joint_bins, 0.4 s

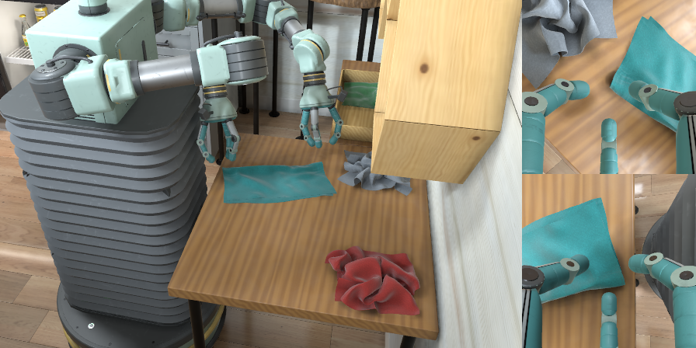R joints 99 -15 -112 115 -124 115 124, 304 16 61, 22 -45 -87, -78 45 -43, 47, tips 0 -32 147, 27 16 147, -27 16 147. L joints 81 45 -91 103 -112 64 -54, 544 132 63, 22 -44 -87, -12 -90 43, 47, tips 0 32 147, 27 -15 146, -27 -16 147. Torso joints 262. Base. Camera 622 -1022 846, -16 77 -62, 98 21 0

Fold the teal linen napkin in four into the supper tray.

136 155 125 155 116 107 104 100 128 126 128 130 129 128 127 129 128 135 130 123 150 95 150 188 98 128 130 128 130 127 128 126 127 128 128 128 128 128
